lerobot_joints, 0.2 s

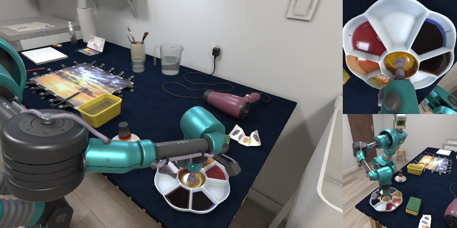R joints -36 85 51 71 -87 75 -133, 332 -571 6, 0 0 -100, -94 -34 0, 0. Torso joints 356. Camera 24 -730 454, 65 50 -57, 63 -78 3
{"j1.pos": -36.0, "j2.pos": 85.4, "j3.pos": 50.6, "j4.pos": 71.2, "j5.pos": -86.9, "j6.pos": 75.4, "j7.pos": -133.1, "grip.pos": 0, "t1.pos": 356.5}

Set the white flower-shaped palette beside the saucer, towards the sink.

{"j1.pos": -35.8, "j2.pos": 85.3, "j3.pos": 50.9, "j4.pos": 71.3, "j5.pos": -87.0, "j6.pos": 75.8, "j7.pos": -133.0, "grip.pos": 0, "t1.pos": 356.5}
